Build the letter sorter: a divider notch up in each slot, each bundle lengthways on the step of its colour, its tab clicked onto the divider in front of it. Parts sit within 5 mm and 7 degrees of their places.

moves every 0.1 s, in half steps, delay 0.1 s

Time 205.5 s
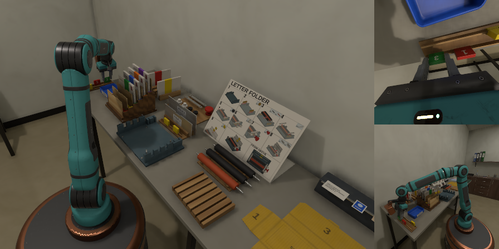C536 R382690621485597518423500436039

R500426497
R500396497
R500374497
R502368494500504500500
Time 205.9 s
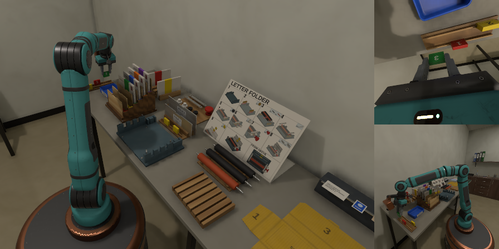C536 R382674621485597519423500436039

R513380475500514500500
R527396452500526500500
R538422433502538501500
R543444427500544500500
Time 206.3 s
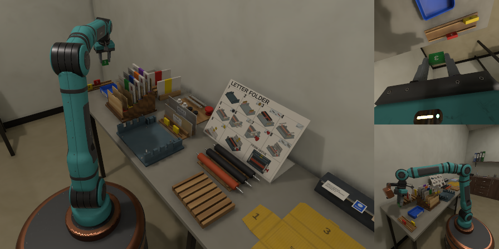C536 R386655614487597520415500447039

R544462426500546500500
R545470424498546499500
R546472422500546500500
R546476419501546498500
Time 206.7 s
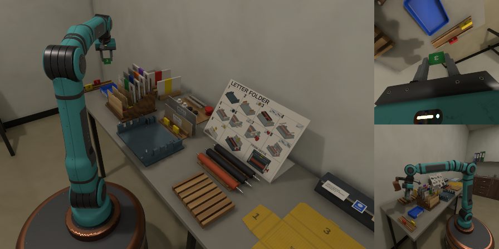C536 R394650601493597523404499473039

R546478419501546498500
R547480420500546498500
R547480419500546500500
R547478419500546500500
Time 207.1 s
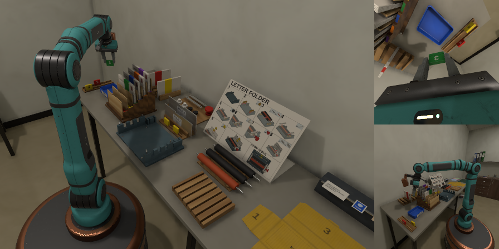C536 R401647589499597525400500498039

R545478417498546500500
R545478418498546498500
R546480418498546498500
R547480419500546498500
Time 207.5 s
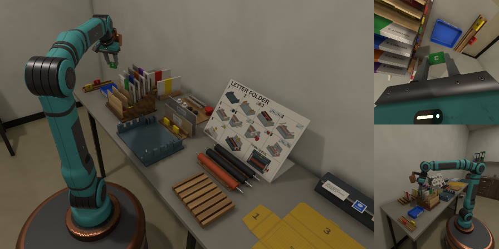C536 R409643575506597523403500526039

R546480419500546500500
R547480417500546500500
R546484416500546500500
R547488416499546498500
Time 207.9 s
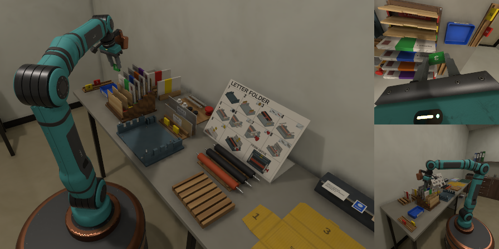C536 R419640559513597520417499555039

R543498421499542498500
R539508429499538498500
R527532449500528500500
R514554472500520500500
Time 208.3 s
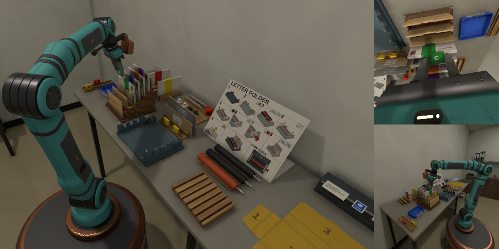C536 R426642547517597517432500574039

R508570491
R507570501
R507554504
R505538504500500500500
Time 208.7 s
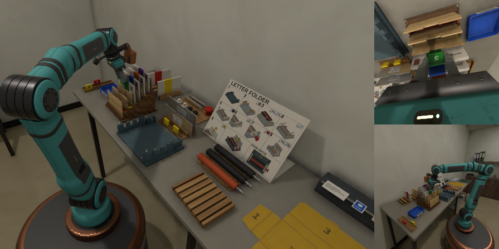C536 R428654546518597515436500577039

R502520501
hold
hold
hold
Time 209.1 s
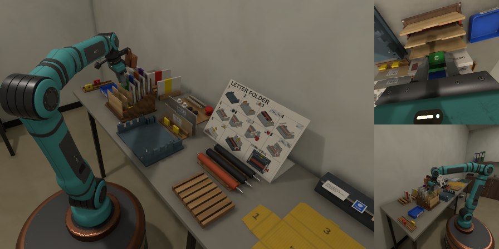C536 R428657546518597515436500577039

hold
R500502500
R500506500
R500510497
R500512497
R500512497
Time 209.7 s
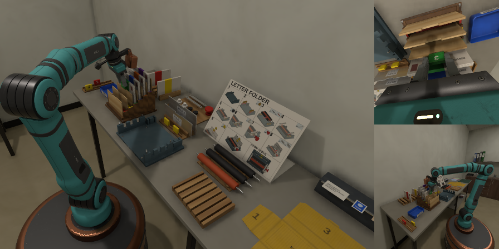C536 R428658547518597515436500577039

R498512499
R498512499
R498512499
R500512497
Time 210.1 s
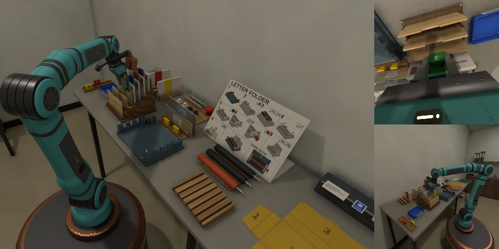C536 R428661547518597515436500577039

R500512497
R500514497
R500518497
R498498499
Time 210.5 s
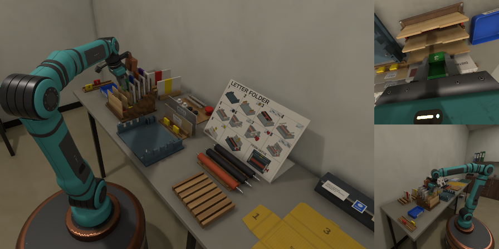C536 R428661547519597516436500577039

hold
hold
hold
hold
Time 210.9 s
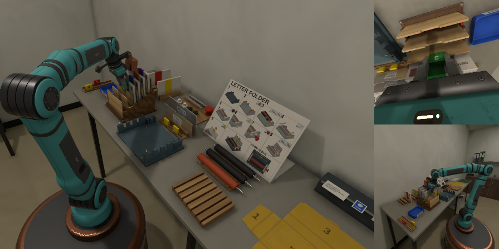C536 R428661547518597516436500577039

hold
R500496497500500500510
R500496497500500500509
hold
hold
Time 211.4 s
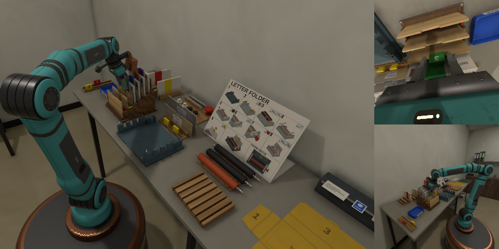C536 R428661546519597516436500577048

R497492497
R495478496
R494452495
R492420494
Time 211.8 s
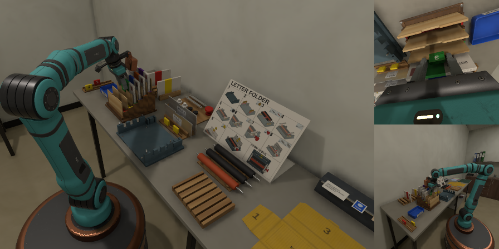C536 R428659546518597516436500577048

R504404501499502502500
R529404519497502503500
R556422542495502506500
R578446559494502508500
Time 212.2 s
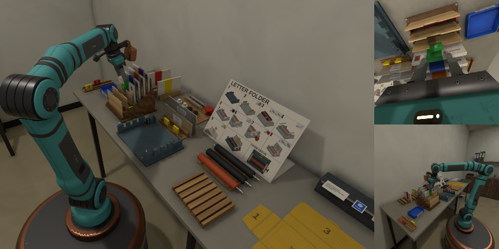C536 R430644548517597515436500577048

R590466570494504508500
R597482572494504508500
R599490572494504508500
R598494573494504508500
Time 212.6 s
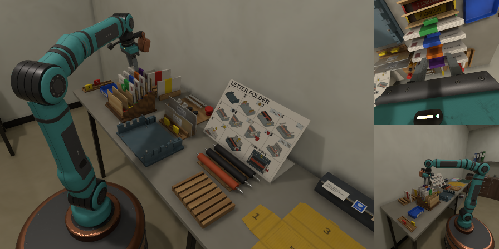C536 R446638560512599510438500578048

R597496574494504508479
R597496573493504509500
R598498573493504510500
R598502572494504508500
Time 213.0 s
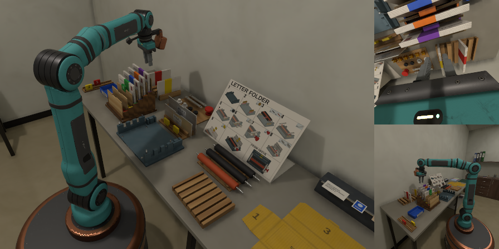C536 R463637574506600505440500580027

R596514572494504508500
R593528569494504508500
R579550558495504506500
R555576540498502503500
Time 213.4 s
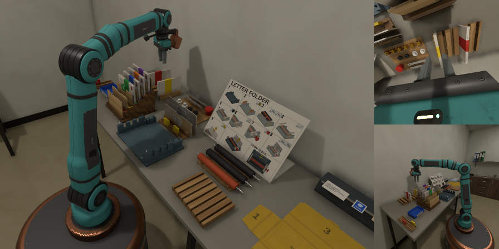C536 R480641587501600501442500581027

R528592520
R509594504500500500500
R503580500
R500556497
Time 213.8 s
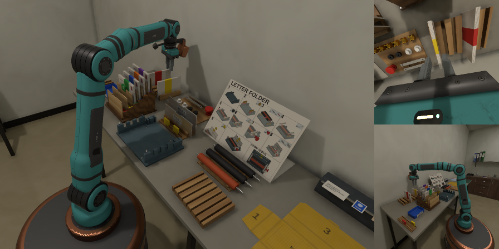C536 R486657591500600500442500582027

R500532497
R500514497
hold
hold
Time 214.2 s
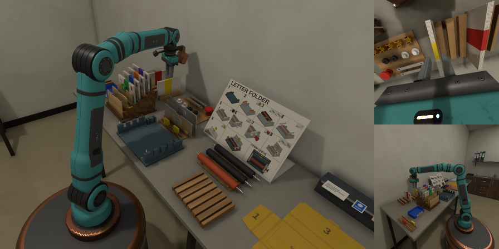C536 R486663591500600500442500582027

R500496497
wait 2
R500510497
R500524497
R500534497
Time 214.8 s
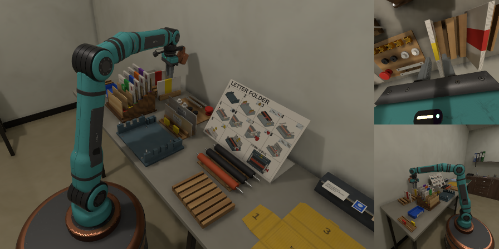C536 R486665591500600500442500582027

R500532497
R500520497
hold
hold
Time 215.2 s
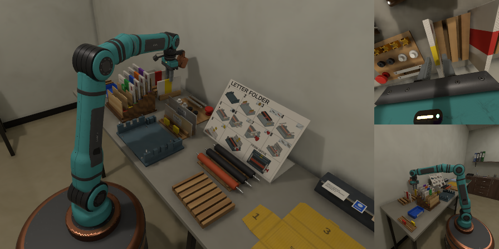C536 R486670591500600500442500582027

hold
R500498497500498500473
hold
hold
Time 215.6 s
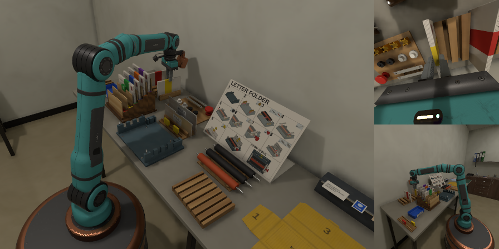C536 R486670591500600500442500581010

R500498497500500500500
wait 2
R500482497
R500464497
R500434497
R500408497
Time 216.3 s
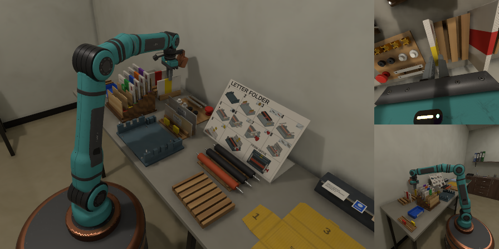C536 R486667591500600500442500581010

R501386498
R501374498
R501368498
R500368497
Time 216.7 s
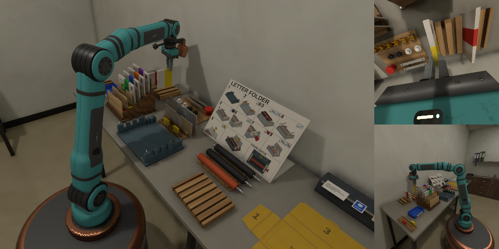C536 R486650591500600500442500581010

R500368497
R495372494500498500500
R481388482500486500500
R463410469500474500500
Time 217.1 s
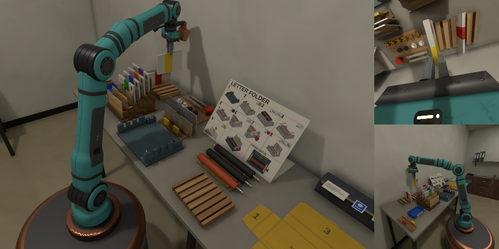C536 R485624591500600500441500581010

R450438457500462500500
R445460454500458500500
R443476452500456500500
R444482454500456500500
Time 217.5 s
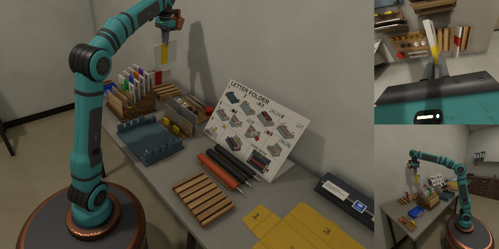C536 R477614584500600500425500566010

R443486451500456500500
R442488453500456500500
R440492452501456502500
R441492451501456502500
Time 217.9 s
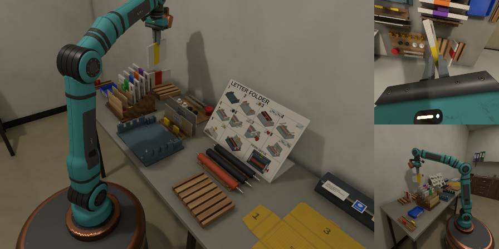C536 R468612577501600500411501546010

R442494451501456502500
R440494451500456500500
R441494452500456500500
R442494453500456500500
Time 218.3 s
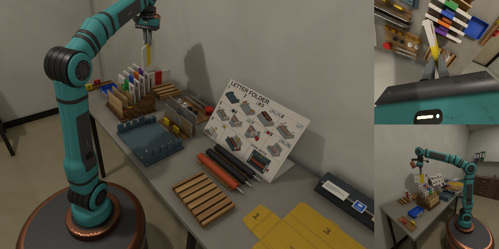C536 R456611568500600500401500516010

R441494453500456500500
R441494451500456500500
R440496452500456500500
R442496451500456502500
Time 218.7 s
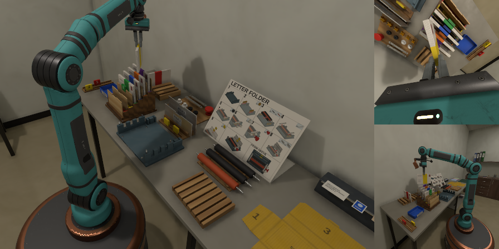C536 R445611560501600500401501489010

R442498453500456502500
R443500453500456502500
R441504452500456500500
R441510451500456500500
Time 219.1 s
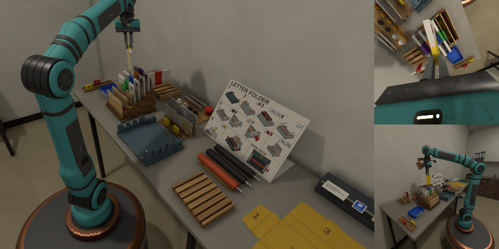C536 R435611552500600500407500462010

R444520453500458500500
R447536458500462500500
R464562471500472500500
R480586483500482500500
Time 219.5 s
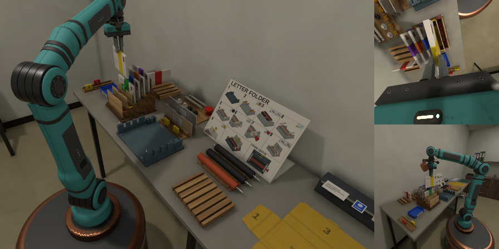C536 R425616544501600500420501440010

R498598496
R505592504
R507568504
R504544501
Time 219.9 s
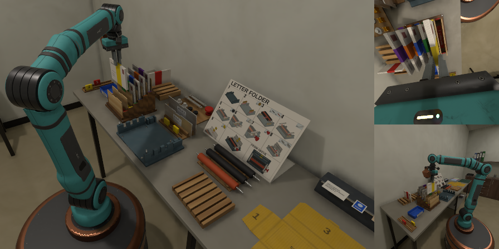C536 R425633544500600500423500436010

R503520500
hold
hold
hold
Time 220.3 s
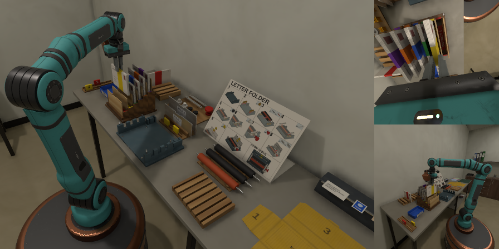C536 R425637544500600500423500436010

R498512499
R498530499
R498552499
R501562498
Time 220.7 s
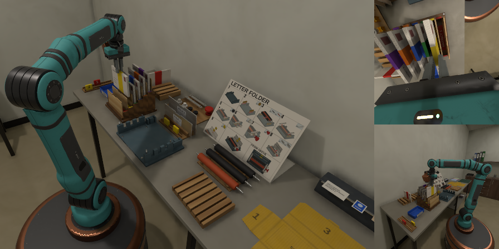C536 R425642545500600500423500436010

R501566498
R501560498
R501548498502500501500
R501536498
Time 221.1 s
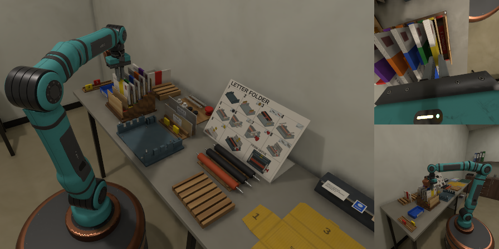C536 R426653545500600500423500436010

R500526497
R498520499500500500500
R498512499
hold
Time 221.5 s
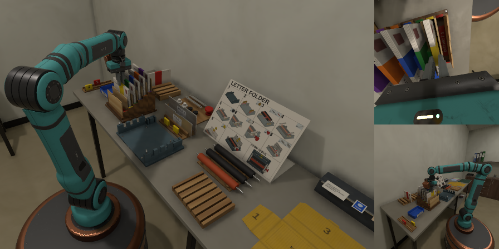C536 R426658545500600500423500436010

hold
R500498497
hold
R500498497500500500510
R500498497500500500506
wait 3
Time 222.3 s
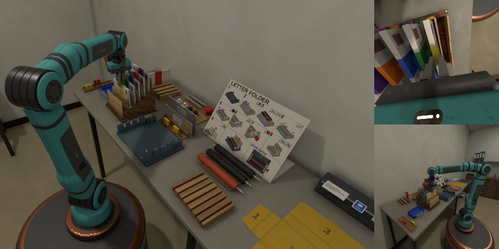C536 R426658545500600500423500436016

hold
R498494499
R496482502
R486466507502500501500
R460456529503500503500
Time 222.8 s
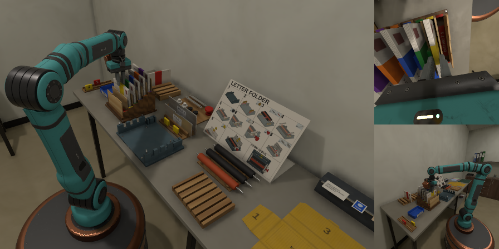C536 R425655545500600500423500436016

R431456552506500505500
R406474572508500506500
R395492579509500508500
R388508581509500508500
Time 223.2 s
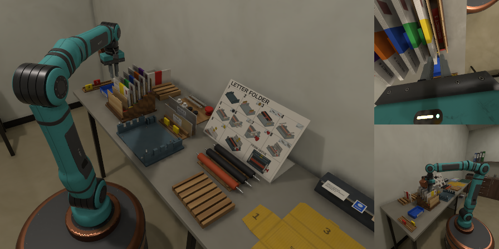C536 R411650556497600504423500436016

R388516581509500508500
R389520582511500509500
R391522581511500509538
R391524581511500509500
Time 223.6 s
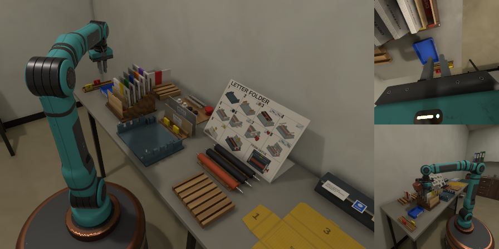C536 R392654571492599509423500436030

R391524581511500509500
R394530580511500509500
R396540577511500509500
R408560566509500508500
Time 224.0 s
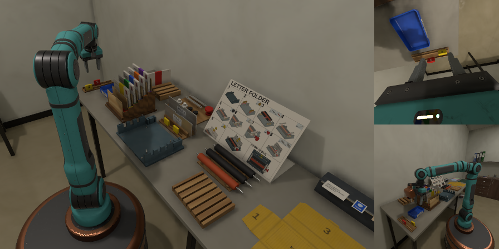C536 R373659586488598515423500436054

R424580554509500508500
R453594534
R479594516
R496574502
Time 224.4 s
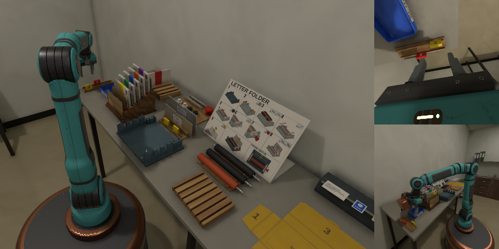C536 R362675593485597518423500436054

R500550497
R501524496
hold
R501500498
